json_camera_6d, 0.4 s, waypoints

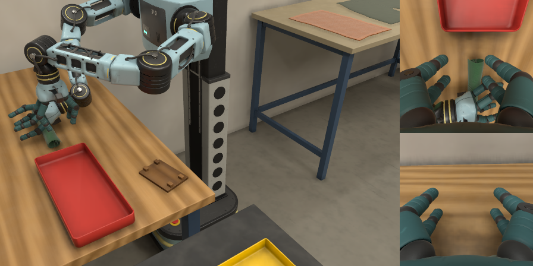R -585 -23 1210, -82 48 -31, -53 -46 71, 80, tips 19 -48 131, 19 48 131, -19 48 131, -19 -48 131. L -420 -36 1120, 0 83 55, -84 30 -46, 53, tips 19 35 131, 19 -34 131, -19 -34 131, -19 35 131. Base. Camera 685, 0 -84 -55
{"right": {"position": [-0.585, -0.023, 1.210], "rotation": [-0.196, -0.746, -0.636, -0.535, -0.463, 0.707], "gripper": 0.080, "thumb": [0.019, -0.048, 0.131], "index": [0.019, 0.048, 0.131], "middle": [-0.019, 0.048, 0.131], "ring": [-0.019, -0.048, 0.131]}, "left": {"position": [-0.420, -0.036, 1.120], "rotation": [0.547, 0.461, -0.699, -0.837, 0.303, -0.455], "gripper": 0.053, "thumb": [0.019, 0.035, 0.131], "index": [0.019, -0.034, 0.131], "middle": [-0.019, -0.034, 0.131], "ring": [-0.019, 0.035, 0.131]}, "base": [0.000, 0.000, 0.000]}

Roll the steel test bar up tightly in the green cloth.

{"right": {"position": [-0.592, -0.018, 1.208], "rotation": [-0.176, -0.755, -0.631, -0.537, -0.464, 0.705], "gripper": 0.080, "thumb": [0.019, -0.049, 0.131], "index": [0.019, 0.048, 0.131], "middle": [-0.019, 0.048, 0.131], "ring": [-0.019, -0.048, 0.131]}, "left": {"position": [-0.420, -0.036, 1.120], "rotation": [0.543, 0.463, -0.701, -0.840, 0.301, -0.452], "gripper": 0.053, "thumb": [0.019, 0.035, 0.131], "index": [0.019, -0.035, 0.131], "middle": [-0.019, -0.035, 0.130], "ring": [-0.019, 0.035, 0.131]}, "base": [0.000, 0.000, 0.000]}
